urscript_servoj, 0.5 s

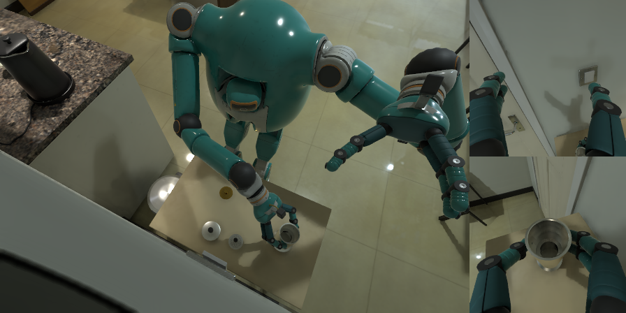R joints 65 -5 -44 77 40 -59 86, 447 303 115, 23 75 -62, 95 -30 -1, 50, tips 0 -33 145, 12 33 147, -12 35 146. L joints 26 75 45 138 -115 76 -69, 420 361 528, 99 -11 -7, -13 -95 -29, 126, tips 0 75 145, 12 -74 147, -12 -74 147. Torso joints 469. Base. Camera 623 227 835, -42 -22 -88, -44 90 -2
servoj([1.1303, -0.0946, -0.7676, 1.3422, 0.6957, -1.0372, 1.5094]) # right
rq_move(153) # right
set_thumb([0.000, -0.033, 0.145]) # right
set_index([0.012, 0.033, 0.147]) # right
set_middle([-0.012, 0.035, 0.146]) # right
servoj([0.4575, 1.3115, 0.7922, 2.3998, -2.0118, 1.3208, -1.2035]) # left
rq_move(0) # left
set_thumb([0.000, 0.075, 0.145]) # left
set_index([0.012, -0.074, 0.147]) # left
set_middle([-0.012, -0.074, 0.147]) # left
set_torso([0.469])
set_base([0.000, 0.000, 0.0000])

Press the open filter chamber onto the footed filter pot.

servoj([1.1231, -0.0959, -0.7702, 1.3326, 0.6965, -1.0262, 1.5015]) # right
set_thumb([0.000, -0.034, 0.145]) # right
set_index([0.012, 0.035, 0.147]) # right
set_middle([-0.012, 0.036, 0.146]) # right
servoj([0.4557, 1.3096, 0.7890, 2.4002, -2.0138, 1.3195, -1.2039]) # left
